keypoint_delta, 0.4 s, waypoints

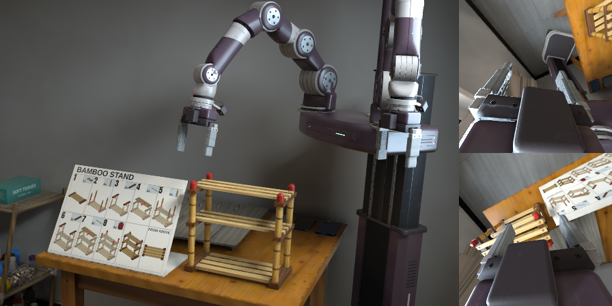R -91 316 1635, -12 98 -17, -81 0 58, 94. L 432 269 1394, 0 100 -1, -45 1 89, 94. Base. Camera 695, 1 19 98, 100 -5 0

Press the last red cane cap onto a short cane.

done
